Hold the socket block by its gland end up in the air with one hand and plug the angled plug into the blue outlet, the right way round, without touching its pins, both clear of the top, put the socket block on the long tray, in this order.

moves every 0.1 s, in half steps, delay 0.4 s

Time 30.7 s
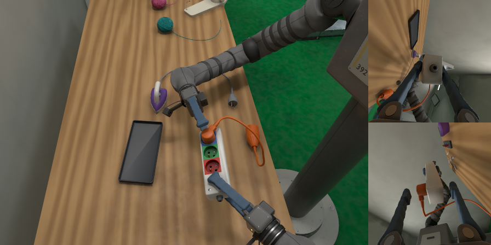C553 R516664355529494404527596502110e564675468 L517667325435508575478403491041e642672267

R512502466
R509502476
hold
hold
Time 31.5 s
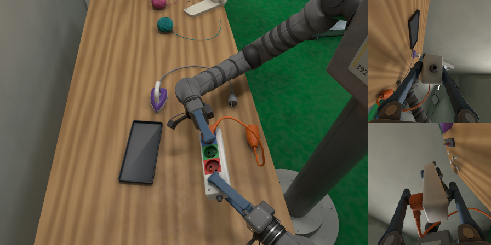C553 R519664344529494404527596502110e563677461 L517667325435508575478403491041e642672267

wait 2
R500500500500500500460
R502502501500500500460
R502502501500500500460
R502502501500500500460
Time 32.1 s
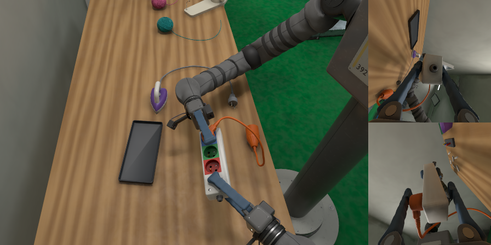C553 R519664344529494404527596502076e563677461 L517667325435508576478403491041e642672267

R500502500499500502460
hold
hold
R502500501
hold
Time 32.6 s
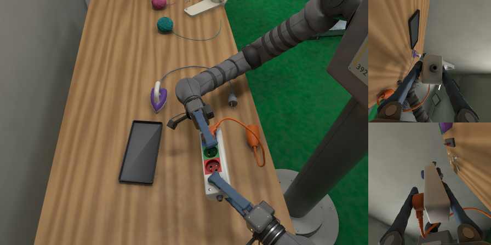C553 R519664344528494404527596502064e563677461 L517667325435508576478403492041e642672267

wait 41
R502504501 L498496499508498499500
R502506501502500501500 L498494499511496499500
R502508501503498502460 L497494500514496501500
R503510502503498502460 L497492500516494500500
